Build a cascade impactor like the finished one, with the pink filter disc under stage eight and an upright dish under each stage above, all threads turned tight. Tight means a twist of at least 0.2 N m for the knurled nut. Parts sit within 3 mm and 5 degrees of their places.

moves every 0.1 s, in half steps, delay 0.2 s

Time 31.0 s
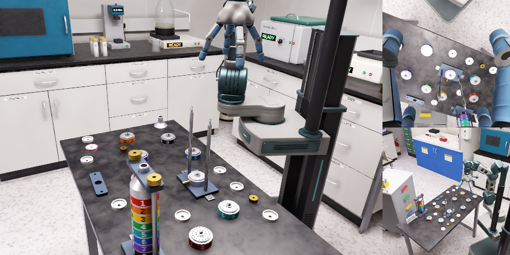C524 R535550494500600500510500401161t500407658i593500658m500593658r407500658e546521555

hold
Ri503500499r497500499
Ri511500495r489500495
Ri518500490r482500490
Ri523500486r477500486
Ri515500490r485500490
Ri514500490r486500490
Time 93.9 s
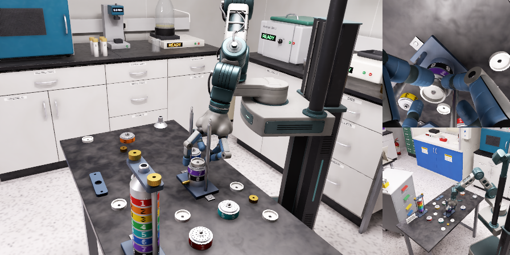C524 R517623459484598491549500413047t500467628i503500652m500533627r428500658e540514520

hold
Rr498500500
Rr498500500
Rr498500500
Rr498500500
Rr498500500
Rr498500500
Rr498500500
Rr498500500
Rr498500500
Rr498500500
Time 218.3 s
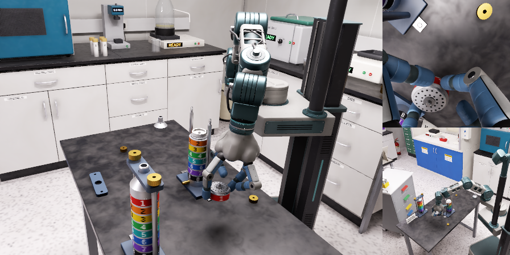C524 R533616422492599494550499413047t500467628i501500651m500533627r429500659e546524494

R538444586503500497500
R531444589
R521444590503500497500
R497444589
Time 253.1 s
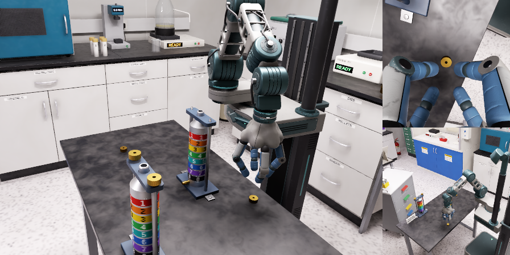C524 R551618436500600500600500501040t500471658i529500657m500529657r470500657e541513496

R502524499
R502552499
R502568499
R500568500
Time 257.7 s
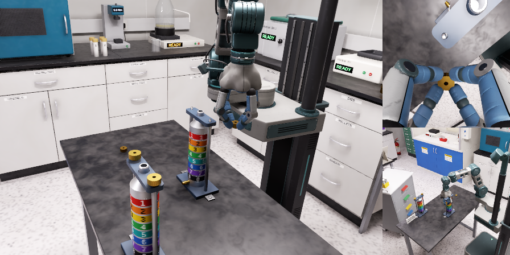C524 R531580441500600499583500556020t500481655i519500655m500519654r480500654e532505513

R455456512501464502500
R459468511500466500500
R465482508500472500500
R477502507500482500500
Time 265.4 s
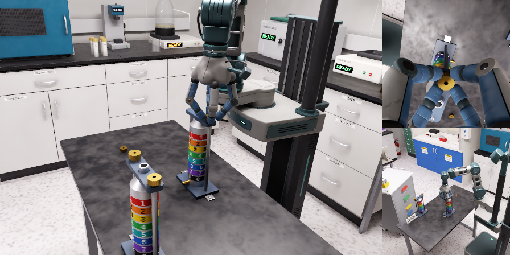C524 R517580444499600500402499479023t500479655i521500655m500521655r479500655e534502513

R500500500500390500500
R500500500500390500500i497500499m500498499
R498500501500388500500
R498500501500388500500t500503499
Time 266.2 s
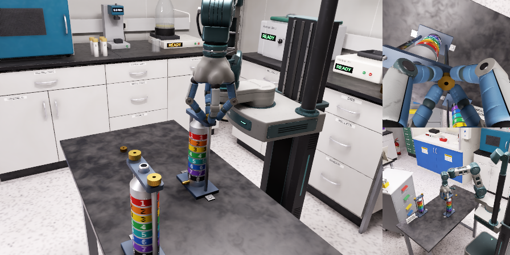C524 R517580444500600500528500404023t500480655i521500655m500521655r479500655e531504514

R500500500500390500500t500502499
R500500500500390500500
R500502500500390500500t500502498i496500498
R500502500500388500500
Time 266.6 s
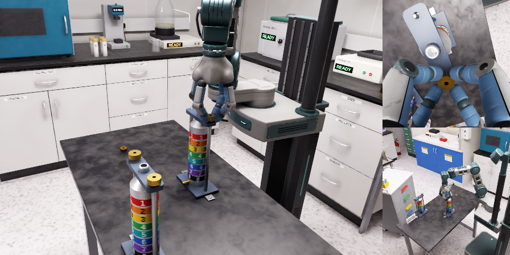C524 R517580444500600500589500455023t500480655i521500655m500521655r479500655e530504514

R500500500498388501500m500496499
R500500500498390501500
R500500500500390500500
R498500501500398500500r504500498
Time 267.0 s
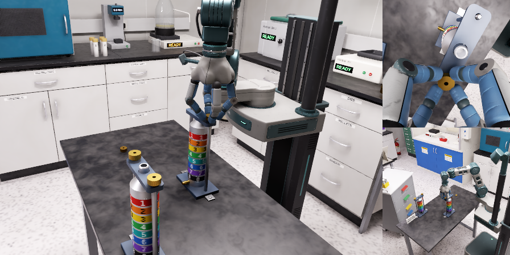C524 R517580444500600500594500535022t500480655i520500655m500521655r479500655e529505515

R500500500500434500500
hold
hold
Ri496500498
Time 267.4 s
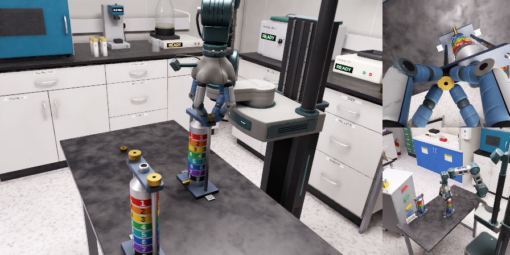C524 R517580444500600500558500581022t500479655i520500655m500520655r479500655e529505515

Rt500499501i498500499m500498500r501500500
R498500501500504500500t500507497i485500493m500485493r514500494
R498500501500508500500t500516492i473500484m500473484r526500485
R500502500500516500500t500519489i469500481m500470480r530500481
R500500500500528500500i471500481
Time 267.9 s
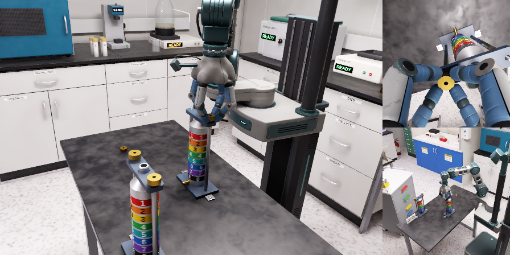C524 R517580444500600500560500580021t500480655i519500655m500519655r480500655e529505515

R500500500500558500500e497502503
R500500500500588500500
R500500500500602500500m500471481
R500500500500606500500
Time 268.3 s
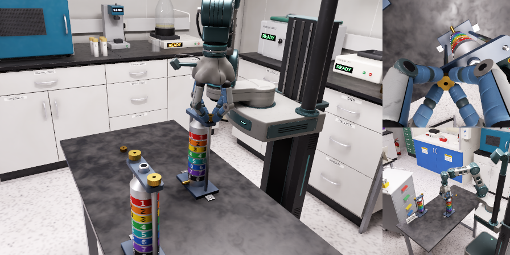C524 R517580444500600500582500557019t500481654i518500654m500518655r481500654e528505515

R498500501500606500500
R498500501500606500500
R498500501500606500500
R498500501500606500500
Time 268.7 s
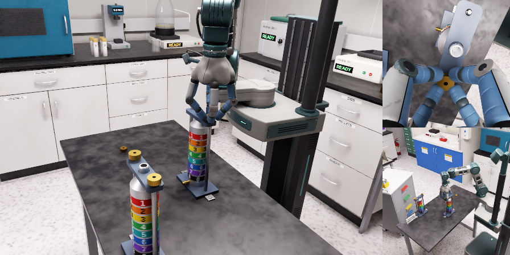C524 R517580444500600500598500482019t500481654i518500654m500519655r481500654e529504515

R498500501500606500500
R498500501502606499500
R498500501502606499500
R498500501502606499500
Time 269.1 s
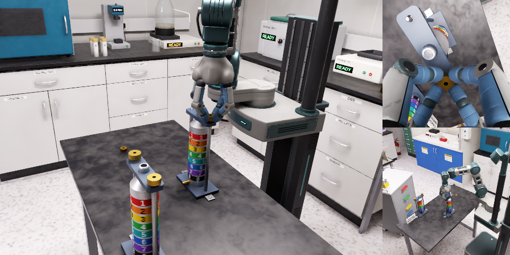C524 R517580444500600499557499418019t500481654i518500654m500519655r481500654e530504515

R498500501500606500500e502500499
R498500501501606502500
R498500501500606500500
R498500501502608499500
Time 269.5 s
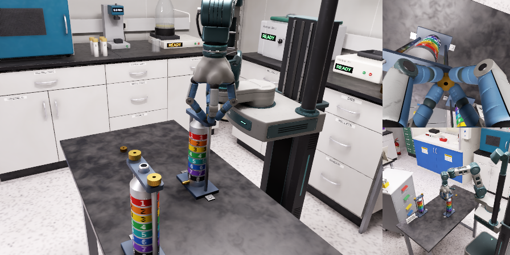C524 R517580444500600500482500402019t500481654i519500654m500519655r481500654e531503514

R498500501500606500500
R500500503500606500500
R500500503500606500500
R500500503500606500500
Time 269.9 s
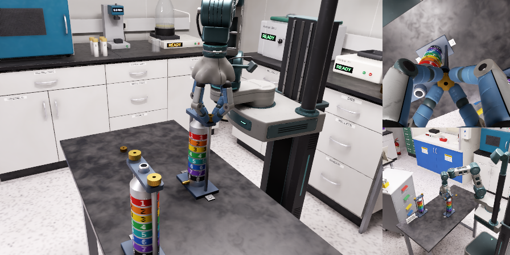C524 R517580444500600500418500443019t500481654i518500654m500518655r481500654e533503514

R500500503500606500500
R500500503500606500500
R500500503500606500500e503498497
R500500500500606500500i471499481r529499480
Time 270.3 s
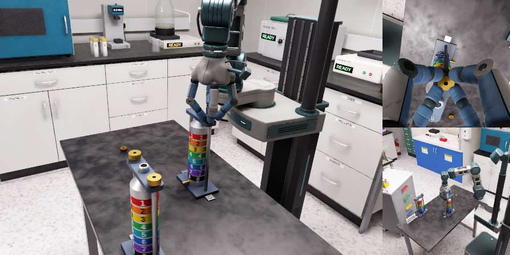C524 R517580444500600500402500518019t500481654i519500654m500518655r481500654e535502513

R500500500500606500500
R500500500500606500500
R500498500500606500500
R500498500500598500500
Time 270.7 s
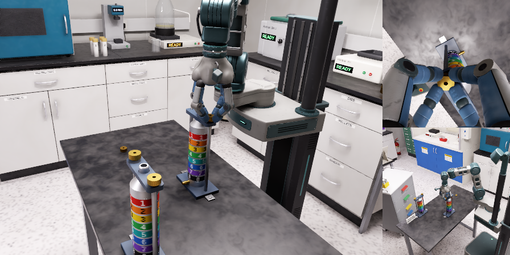C524 R517580444500600500444500583019t500481654i518500654m500518655r481500654e537502512

R500500500500562500500
hold
hold
R500498500498500501500
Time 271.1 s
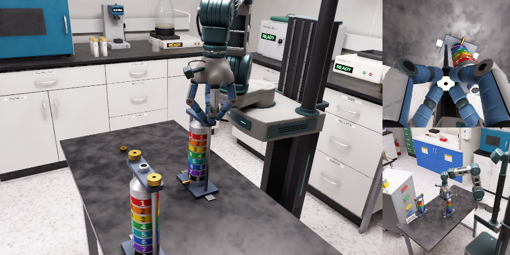C524 R517580444500600500497500600019t500481654i518500654m500518655r481500654e538501512

hold
hold
hold
hold
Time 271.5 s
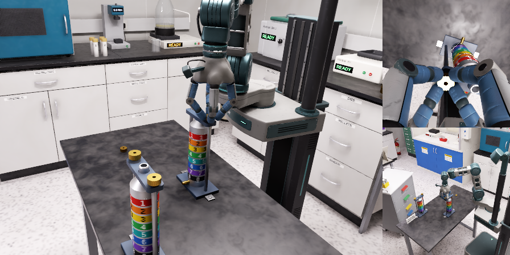C524 R517580444500600500497500600019t500481654i518500654m500518655r481500654e539501512

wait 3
R500498500500496500500t500509496i485499492m500484492r516499492
R500498500500490500500t500499500i499500500m500499500r499500500
R500498500500480500500i501500500m500501500
R500498500500462500500
R500500500500430500500i499500499m500499499
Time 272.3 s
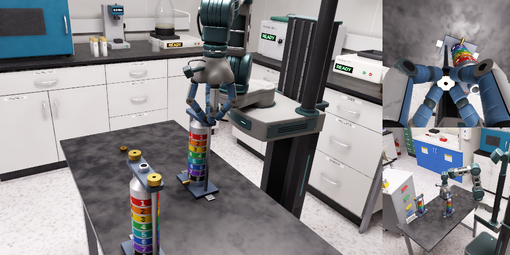C524 R517580444500600500492500600022t500479655i520500655m500520655r479500655e538501512

R500500500500404500500
R500500500500392500500t500502499i498500499m500498499r502500499
R500500500500388500500
R500500500502388499500i497500499m500497499r503500499
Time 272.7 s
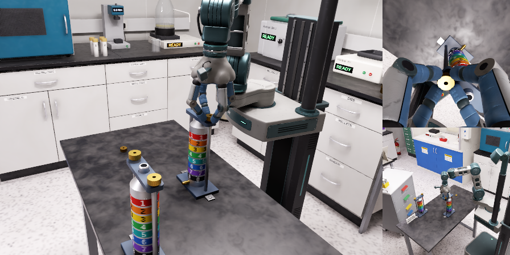C524 R517580444500600500440500580023t500479655i521500655m500521655r478500655e536502513

R500500500502388499500t500502499
R500500500499388498500
R500500503499388498500i497500499r503500499
R498500501500388500500t500503499m500496498
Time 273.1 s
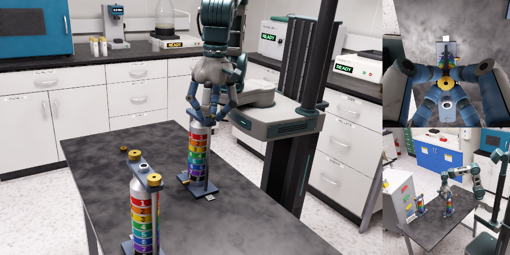C524 R517580444500600500401500510023t500479654i520500655m500521655r479500655e534502513

R500500500500388500500i496500498r503500498
R500498500500388500500r504500498
R498500501500388500500t500503499m500496498
R498500501500388500500i496500498
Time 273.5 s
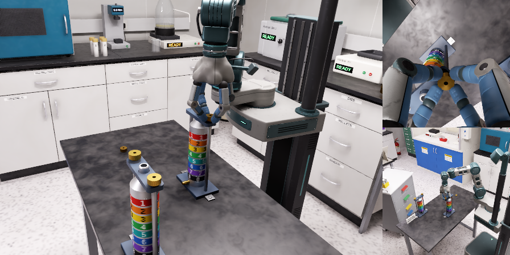C524 R517580444500600500426500433022t500479654i520500655m500520655r479500655e532503514

R498498501500388500500i495500498
R498500501500388500500t500504499m500495498
R500500500500388500500
R500500500500388500500
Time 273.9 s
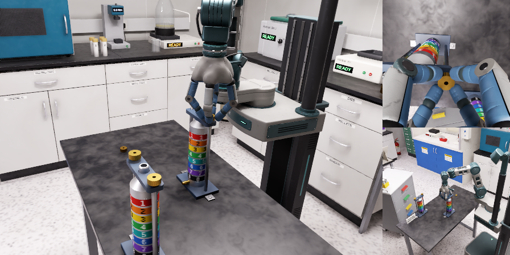C524 R517580444500600500499500400022t500479654i520500655m500520655r479500655e531503514

R500500500500388500500i494500497r505500498
R498500501500388500500t500503498m500494497
R500500500498388501500
R500500500498388501500
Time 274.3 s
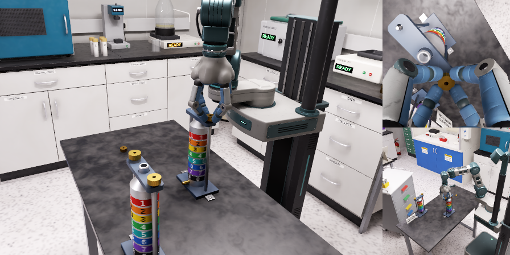C524 R517580444501600500573500432022t500480655i520500655m500520655r479500655e530504514

R498500501500388500500i494500497
R498500501500388500500m500493497
R500500500500388500500
R500500500500388500500t500504498i494500497r506500498
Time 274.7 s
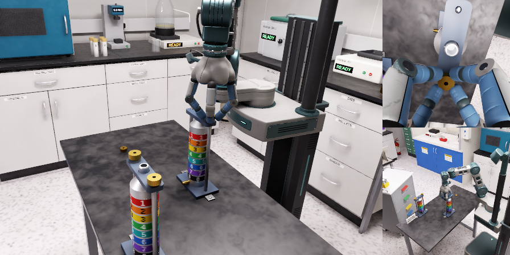C524 R517580444500600500600500509022t500480654i520500655m500520655r479500655e529505515

R500500500500396500500
R500500500498434501500i493500497
hold
R500500500500496500500m500492497
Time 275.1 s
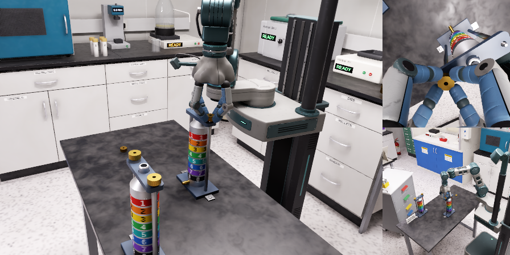C524 R517580444500600500566500575021t500480654i520500655m500520655r480500655e529505515

hold
Rr506500497
hold
hold
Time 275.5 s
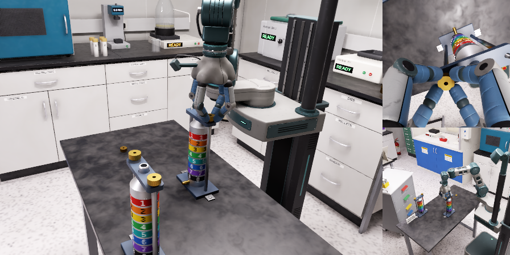C524 R517580444500600500562500578021t500480654i520500655m500520655r480500655e529505515

Ri492500497
R500502500
Rm500492496r507500497
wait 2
R500502500500504500500t500503500i490500496m500490496r509500497e496506501
R500502500500508500500t500511495i479500488m500479488r521500489
R500502500500516500500t500518490i469500480m500469480r531500480
R499502498500528500500
R499500498500560500500
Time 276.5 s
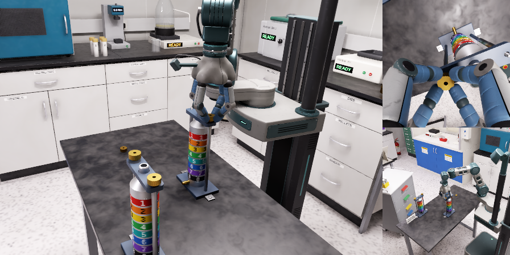C524 R517580444500600500565500576020t500480654i519500655m500519655r480500655e528506515

R500500500500594500500
R500500500500608500500
R499500498500610500500
R497500500500610500500
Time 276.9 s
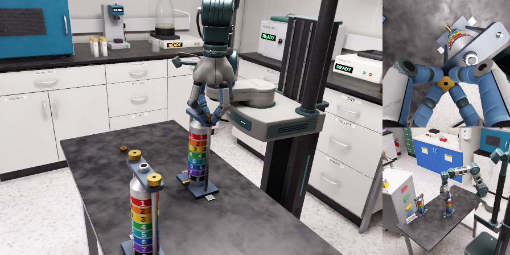C524 R517580444500600500594500533019t500481654i519500655m500518655r481500655e529505515

R498500501500610500500
R498500501500612500500
R498500501500612500500
R498500501500610500500
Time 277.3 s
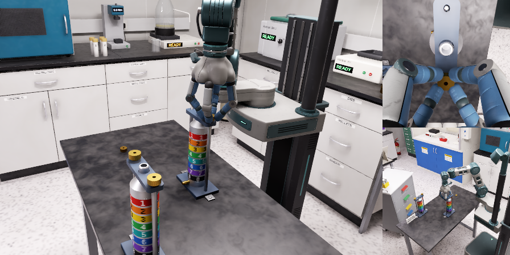C524 R517580444500600500589500454019t500481654i518500655m500518655r481500655e530504515

R498500501500610500500
R498500501502612499500
R498500501502612499500
R498500501500610500500e499500498
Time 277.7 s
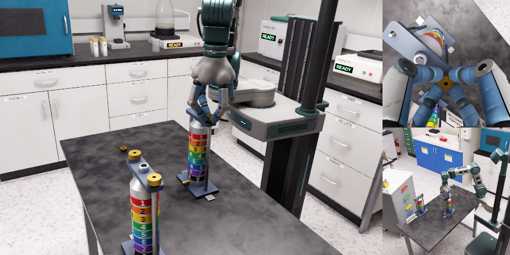C524 R517580444500600499527500404019t500481654i518500655m500518655r481500655e531503514

R498500501500610500500
R498500501500610500500
R498500501502610499500
R498500501500610500500
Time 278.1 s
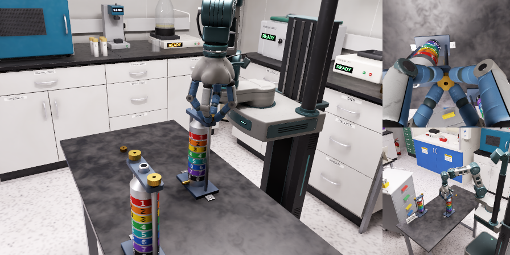C524 R517580444500600500448500415019t500481654i519500655m500518655r481500655e531503514

R500500503500610500500
R500500503500612500500
R498500501500612500500
R500500500500610500500
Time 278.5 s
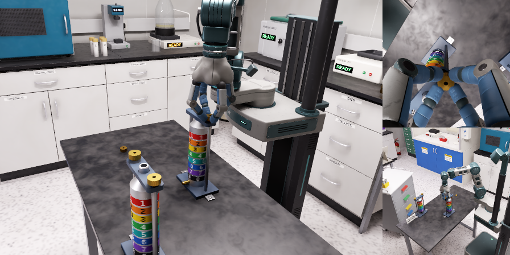C524 R517580444500600500402500480019t500481654i519500655m500518655r481500655e533502514

R500500500500610500500
R500500500500610500500
R500500500500610500500
R500500500500610500500
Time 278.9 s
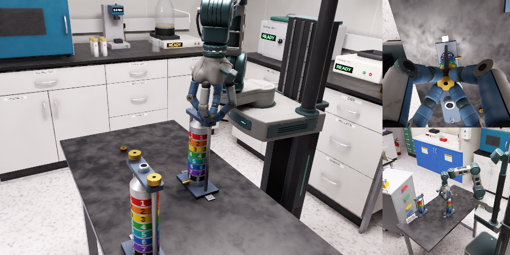C524 R517580444500600500418500558019t500481654i518500655m500518655r481500655e535502513

R500500500500604500500
R500500500500566500500
hold
hold
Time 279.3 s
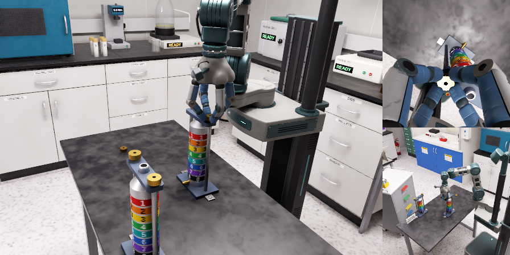C524 R517580444501600500481500598019t500481654i518500655m500518655r481500655e538501512

hold
R500500500500496500500t500509496i484500492m500484492r516500492
R500500500500492500500t500499500i499500500m500499500r499500500
R500500500500478500500i501500500m500501500
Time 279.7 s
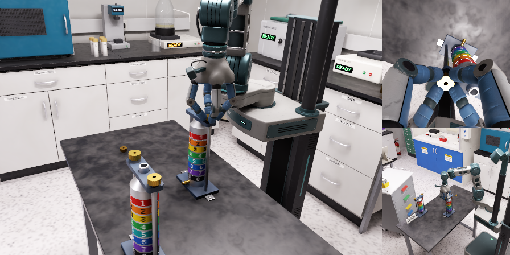C524 R517580444500600500485500599019t500481654i519500655m500518655r481500655e538501512

R500500500500462500500e488502505
R500500500500432500500i499500499m500499499
R500500500500406500500
R500500500500394500500t500502499i498500499m500498499r502500499
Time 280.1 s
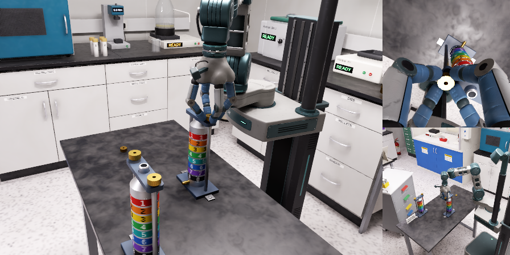C524 R517580444500600500463500593023t500479654i521500655m500521655r479500655e536502512

R500500500500392500500
R500500500499392498500i497500499m500497499
R500500500499392498500r503500499
R500500500500392500500t500502499
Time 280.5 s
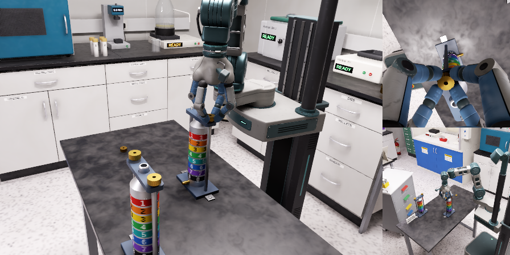C524 R517580444500600500409500541023t500479654i521500655m500521655r479500655e534502513

R500500500500392500500i497500499m500496499
R500500500500392500500t500503499r503500499
R498500501500392500500i496500498m500496498
R498500501500392500500m500496498r504500499
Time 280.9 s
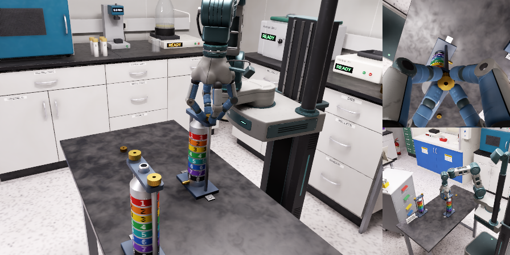C524 R517580444500600500407500463022t500479654i520500655m500520655r479500655e533503514

R500502500500390500500t500503499
R498502501500390500500
R498500501500392500500i495500498m500495498r504500498
R500500500500392500500t500503499
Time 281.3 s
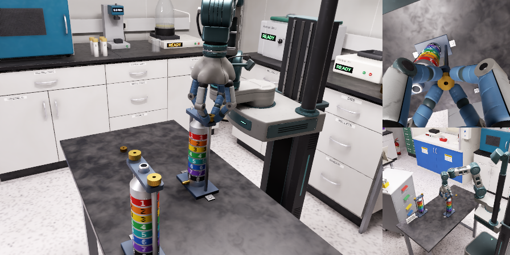C524 R517580444500600500463500407022t500479654i520500655m500520655r479500655e531503514

R500502500500392500500
R498502501500392500500t500504499m500495497r504500498
R498500501501392502500i494500498
R498500501501392502500m500494497
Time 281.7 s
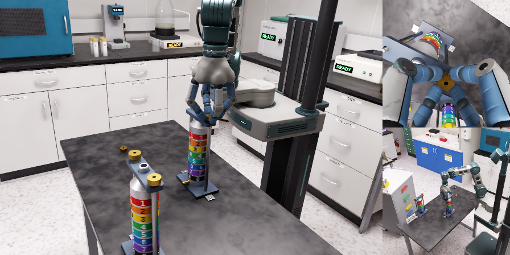C524 R517580444500600500541499409022t500480654i520500655m500520655r480500655e530504515

R500502500500392500500t500503498
R500502500500392500500i494500497r505500498
R500500500500392500500m500493497
R500500500500392500500i494500497
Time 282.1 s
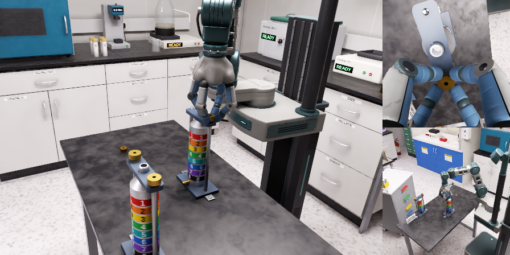C524 R517580444500600500594500467022t500480654i520500655m500520655r479500655e529504514

R498502501500392500500
R498500501500392500500m500493497
R500500500500398500500i494500497r506500497
R500502500500436500500
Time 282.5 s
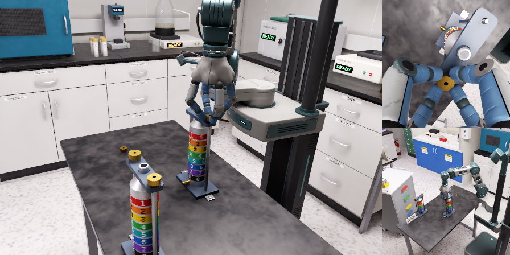C524 R517580444500600500590500544021t500480654i520500655m500520655r479500655e529505515

R500500500499476498500m500492497
Rt500504498i493500497
hold
Rt500499501i496500499m500496499r503500499
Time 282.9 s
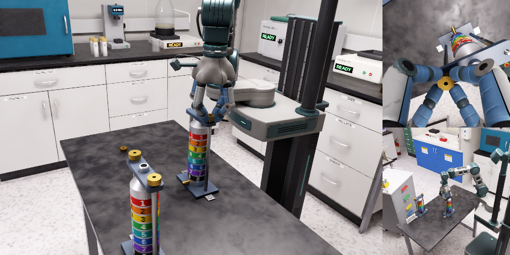C524 R517580444501600500566499575021t500480654i520500655m500520655r480500655e528505515

R500502500500504500500t500506498i485500493m500485493r515500493
R500502500500508500500t500515492i473500484m500473483r527500484
R499502498500516500500t500519490i469500480m500469480r531500480
R499500498500528500500t500518490m500470480
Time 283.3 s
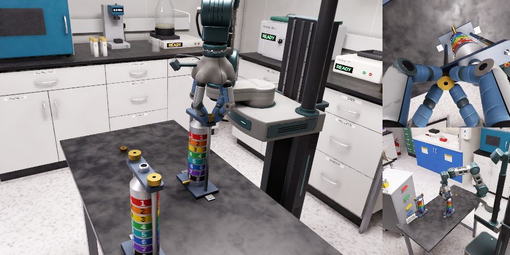C524 R517580444501600500567500574021t500479654i519500655m500519655r480500655e528505515

R499500498500560500500t500517491e498504501
R499500498500594500500
R500500500500608500500
R499500498501612502500
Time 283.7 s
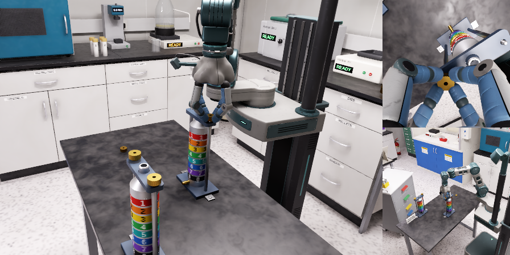C524 R517580444501600500588499548019t500481654i518500655m500518655r481500655e528506515

R497500500501612502500
R498500501500610500500
R498500501500610500500
R498500501500612500500
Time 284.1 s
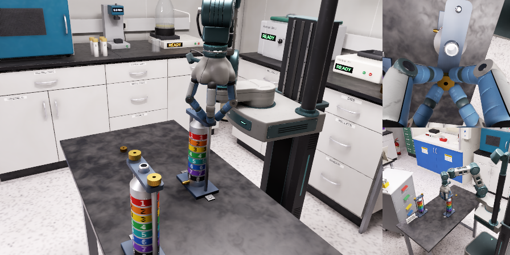C524 R517580444500600500595500468019t500481654i519500655m500518655r481500655e529505515

R498500501500612500500
R498500501500610500500
R498500501500610500500e499500498
R498500501500610500500
